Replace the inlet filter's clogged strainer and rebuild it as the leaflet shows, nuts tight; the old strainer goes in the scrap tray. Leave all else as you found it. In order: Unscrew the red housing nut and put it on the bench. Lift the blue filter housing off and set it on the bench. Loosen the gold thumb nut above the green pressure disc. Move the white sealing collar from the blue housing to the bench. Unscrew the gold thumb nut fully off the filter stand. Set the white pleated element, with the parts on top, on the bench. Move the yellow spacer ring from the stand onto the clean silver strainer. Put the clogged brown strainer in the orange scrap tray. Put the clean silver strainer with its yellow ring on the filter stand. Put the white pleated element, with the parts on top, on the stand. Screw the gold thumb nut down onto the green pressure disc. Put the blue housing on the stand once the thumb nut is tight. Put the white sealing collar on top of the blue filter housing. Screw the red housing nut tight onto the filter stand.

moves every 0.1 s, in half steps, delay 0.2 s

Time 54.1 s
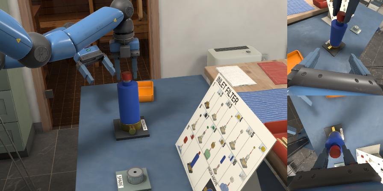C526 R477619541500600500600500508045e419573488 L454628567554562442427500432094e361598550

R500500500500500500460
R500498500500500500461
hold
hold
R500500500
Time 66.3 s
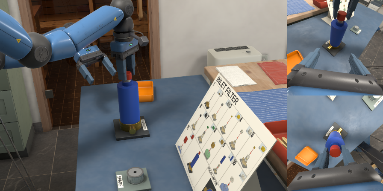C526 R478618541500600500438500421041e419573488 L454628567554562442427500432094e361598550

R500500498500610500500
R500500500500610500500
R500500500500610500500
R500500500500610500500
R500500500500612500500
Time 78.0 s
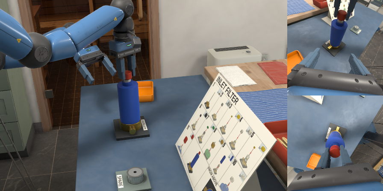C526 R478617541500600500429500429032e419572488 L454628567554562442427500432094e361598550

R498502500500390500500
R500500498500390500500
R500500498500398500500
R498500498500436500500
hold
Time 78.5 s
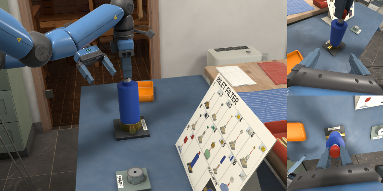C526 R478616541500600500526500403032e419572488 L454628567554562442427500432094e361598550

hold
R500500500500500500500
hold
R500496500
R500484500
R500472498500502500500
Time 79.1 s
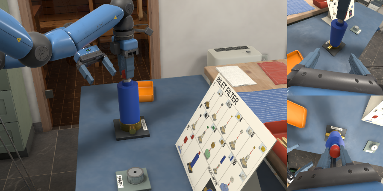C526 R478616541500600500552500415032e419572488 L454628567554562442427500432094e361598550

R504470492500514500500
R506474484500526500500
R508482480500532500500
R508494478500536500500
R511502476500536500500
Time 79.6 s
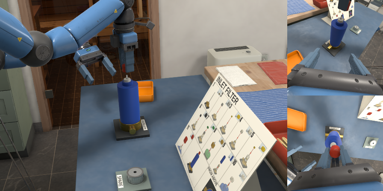C526 R479610539500600500540500409032e420572488 L454628567554562442427500432094e361598550

R511506476498536500500
R509510476498536500500
R507516476500536500500
R507520476500536500500
R509522476500536500500 L502498498
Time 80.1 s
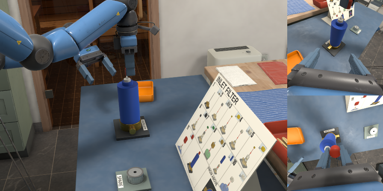C526 R481611532500600500507500400032e421573485 L454628567554562442427500432094e361598550

R509524476500536500500 L512494486
R507528474500536500500 L525488473
R507532474500536498500 L541480453
R507534474500536498500 L555476437
R505536474500536500500 L566488427
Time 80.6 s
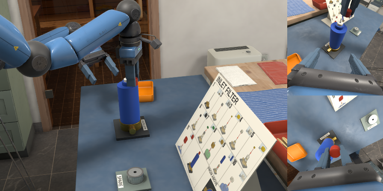C526 R483618526500600500472500404032e420576481 L458627563554562442427500432094e361598550

R505538474500536500500 L568502425
R507542474500536500500 L559512433
R505546474500536500500 L549516449
R505548474500536500500 L535514463
R503550474500536500500 L523508474500500500473
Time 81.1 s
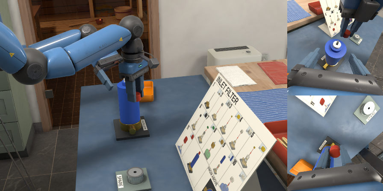C526 R485629518500600500441500419032e418579476 L475626544553562442427500432094e367598554

R503554474500536500500 L510504488
R503558472500538498500
R503562474500538498500 L500500500
R503568474500536500500
R503574472500534500500
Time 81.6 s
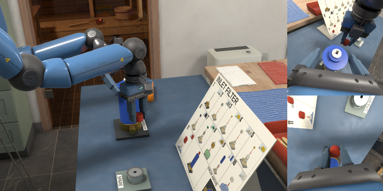C526 R486645511500600500417500445032e417582472 L479628539553562442427500432084e370598554

R501576472500534500500
R498570480500526500500
R500558486500518498500
R500536494
R500518498
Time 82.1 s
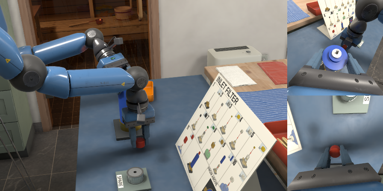C526 R486665505499600500404499471032e419582470 L479628539553562442427500432072e370598554

R500508500500500500500
hold
hold
R498500500500500500518 L500486500
L500470500
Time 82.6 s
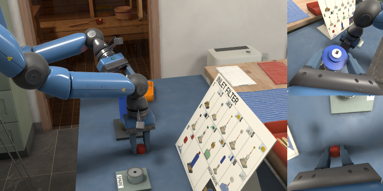C526 R487669504500600500404500474032e420580470 L479628539553562442427500432072e370598554

L500446500
R500500500 L500430500
L498418500
R498496500 L496420500
R498482500 L500422498
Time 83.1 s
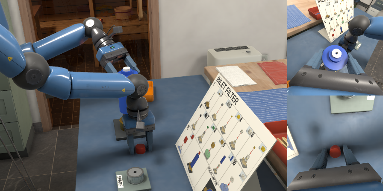C526 R487669504500600500404500474050e420581470 L479616539553562443427500432072e372598555

R500464500 L502422498
R498442504500506500500 L500422500
R494428508500516500500 L500422500
R488432516500524500500 L500426500
R484442522500532500500 L500434500
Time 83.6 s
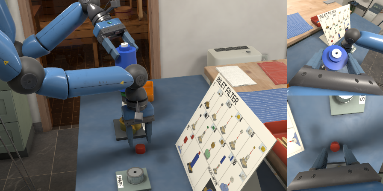C526 R486659505500600500403500477050e417583469 L479594539553562443427500432072e379597556

R481452524500536502500 L506446506
R483458526500536502500 L516460518
R483460528500534500500 L531484537500502498500
R483462530500534500500 L545506553
R481464532500536500500 L553530563
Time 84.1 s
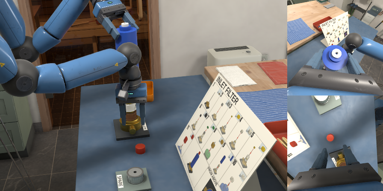C526 R482645511500600500400500508050e413585470 L482580542553562442427500432072e390595559

R481464532500536500500 L553548565500500500500
R481464532500534502500 L545556557
R483464534500534502500 L537556549
R483466534500536500500 L531558543
R483466534500536500500 L529560539
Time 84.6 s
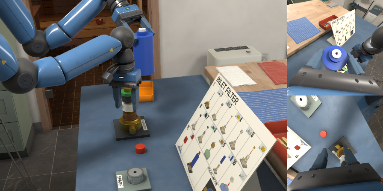C526 R477635520500600500408500540050e412584473 L495591558553561441426500433072e398591566

R485466534500534500500 L529562537500500500500
R489466536500534500500 L527562537
R493466536500536500500 L525564537
R495468536500536500500 L523566535502500500500
R499466534500534500500 L523568533
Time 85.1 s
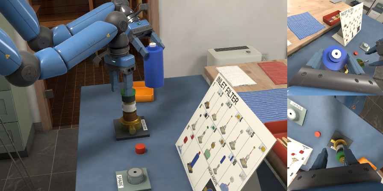C526 R473625529500600500427500568050e412582479 L503608569553561441425500433072e401589570

R505466532502534500500 L523572531
R511466530502536500500 L521576530
R515468528500534500500 L517576526
R516472522500530500500 L512564518
R516478514500530500500 L506548510
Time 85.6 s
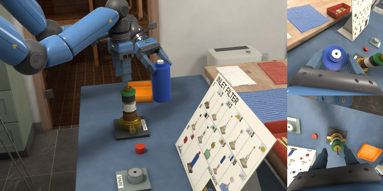C526 R475616538500600500454500589050e416576485 L510628577552561441425500434072e407585575

R508488506500552500500 L502530504
R502494500500580500500 L500516500
R498498498500594500500 L498508500
R500500500502596500500
R502502502500596500500
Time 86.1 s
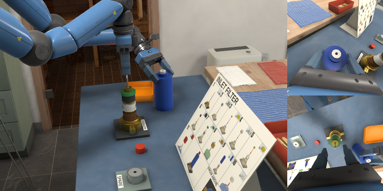C526 R477612541500600500505500600050e420572489 L511637580553561441425500433072e412581578

R504502502500596500500
R502500502500596500500
R500500500500598500500 L498508498
R500500500500596500500
R502500500500590500500
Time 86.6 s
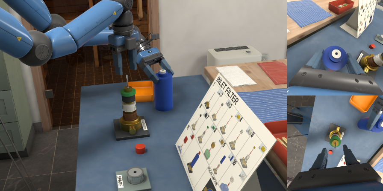C526 R477612541500600500582500557050e420572489 L511637580553561441425500433072e412581578

R502500500500556500500
hold
R500500502500502500500
hold
R502502502500500500490
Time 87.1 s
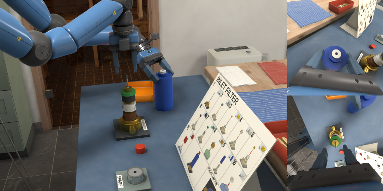C526 R477612541500600500600500508050e420572489 L511637580553561441425500433072e412581578

R502514500
R502530500
R500548500
R502558500
R502552500
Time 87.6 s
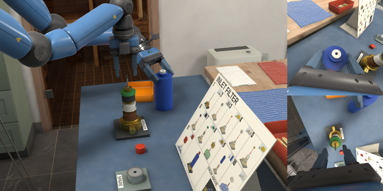C526 R477617541500600500600500508041e419572488 L511637580553561441425500433072e412581578

R500540500
R500528502
R502520502
R502512500
R502508500
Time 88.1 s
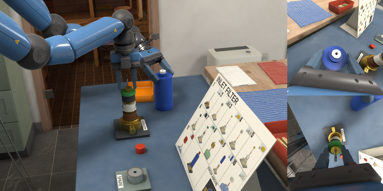C526 R477628541500600500600500508040e418573488 L511637580553561441425500433072e412581578

hold
hold
R500500502500500500460
hold
hold
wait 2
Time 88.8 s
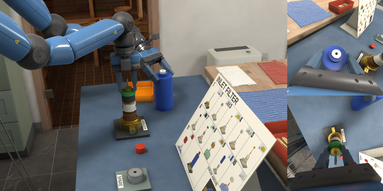C526 R477630541500600500600500508040e418573488 L511637580553561441425500433072e412581578

hold
R500502500
R500508500500496500500
R500514500500486500500
R500514500500450500500
R500514500500410500500
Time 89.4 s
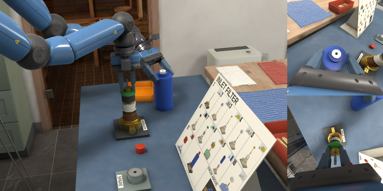C526 R477630541500600500600500509028e418573488 L511637580553561441425500433072e412581578

R500514500500392500500
R500514500500396500500
R500514500500436500500
R500514500500476500500
hold
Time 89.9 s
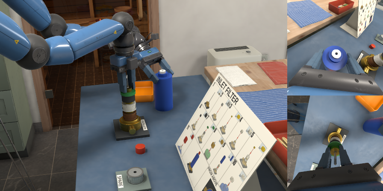C526 R477630541500600500567500574028e418573488 L511637580553561441426501433072e412581578

hold
R500510500500484500500 L500508498500500502518
R500504500500464500500
R500502500500434500500
R500502500500404500500 L498508498
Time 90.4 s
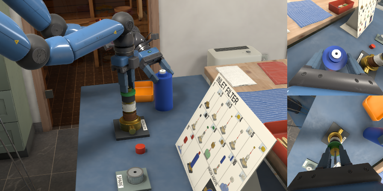C526 R477630541500600500555500583028e418573487 L511637580553561441426500433072e412581578

R500502500500390500500
R500502500500388500500 L498498502
R502502502500390500500 L490494512
R502502502500390500500 L479492524
R500502502500388500500 L469488535
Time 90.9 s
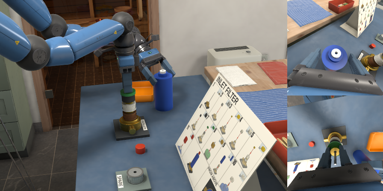C526 R477630541500600500474500597028e418574487 L511638580552562441425500433090e412581578

R500500502500388500500 L467484537500500500460
R500500502500388500500 L482474522500500500460
R500500502500388500500 L500462504500502500460
R500500502500388500500 L510458490
R500500502500388500500 L516460484
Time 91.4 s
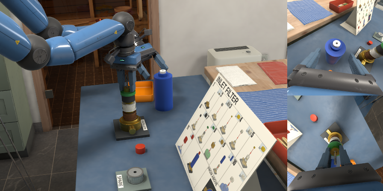C526 R477630541500600500403500526028e418574487 L505634587553562442426500433090e407584579

R500500502500390500500 L514470484500500500468
R500500502500390500500 L510480488
R500500502500390500500 L506488494
R498500502500390500500 L504492498
R498498502500390500500 L502496498
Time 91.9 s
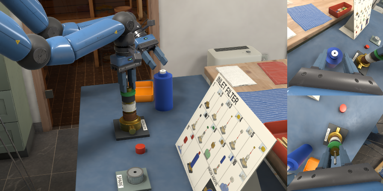C526 R478630541500600500429500429028e418573488 L508625584552562441425500434050e408583578

R498498502500390500500
R498498502500390500500
R498498502500396500500
R498498500500436500500
R498498500500478500500
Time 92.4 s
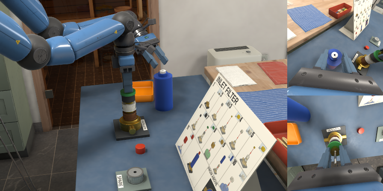C526 R478630541500600500525500403028e418574488 L509624583552562441425500434044e408583578

R498498500500496500500
hold
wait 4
L498498498
hold
hold
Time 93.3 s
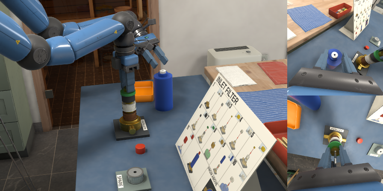C526 R478630541500600500552500415028e418574487 L509624583552562441425500434044e408583578

hold
R498498500500504500510 L504508494
R498498500500516500508 L510518486
R498498500500554500500 L512520482
R498498500500590500500 L512518484500500500473
R498498500500606500500 L508510492
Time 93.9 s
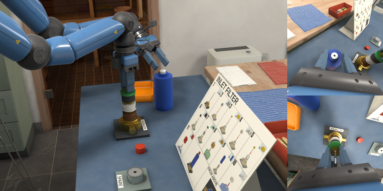C526 R478630541500600500547500412028e418574487 L510626581552562441425500434044e409583577

R500500500500610500500
R500500500500612500500
R500500500500610500500
R500500500500610500500
R500500498500610500500 L498500498
